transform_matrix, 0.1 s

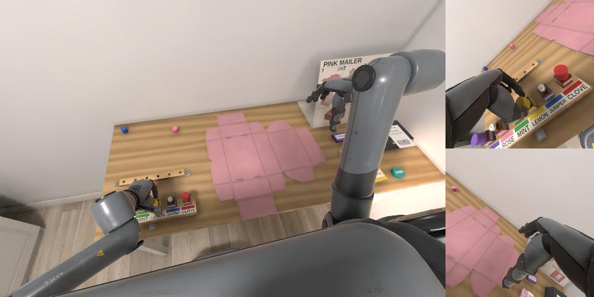R 436 -382 321, 0 0 -100, 100 0 0, 96, tips 17 -13 122, 29 106 123, 6 107 125, -18 107 121. L 368 176 88, -10 2 -100, -99 9 10, 11, tips 17 -27 123, 25 -65 125, 6 -45 63, -14 -43 56. Base. Camera 119 -16 711, 54 -12 -83, -21 -98 0
right matrix: 0.000 1.000 0.000 0.436 1.000 0.000 0.000 -0.382 0.000 0.000 -1.000 0.321; gripper: 0.096; thumb: 0.017 -0.013 0.122; index: 0.029 0.106 0.123; middle: 0.006 0.107 0.125; ring: -0.018 0.107 0.121
left matrix: -0.095 -0.991 -0.097 0.368 -0.995 0.094 0.023 0.176 -0.014 0.099 -0.995 0.088; gripper: 0.011; thumb: 0.017 -0.027 0.123; index: 0.025 -0.065 0.125; middle: 0.006 -0.045 0.063; ring: -0.014 -0.043 0.056
base: 0.000 0.000 0.000

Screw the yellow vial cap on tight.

right matrix: 0.000 1.000 0.000 0.436 1.000 0.000 0.000 -0.381 0.000 0.000 -1.000 0.321
left matrix: -0.097 -0.990 -0.099 0.368 -0.995 0.095 0.023 0.176 -0.013 0.101 -0.995 0.095; gripper: 0.013; thumb: 0.017 -0.026 0.123; index: 0.025 -0.066 0.124; middle: 0.006 -0.045 0.064
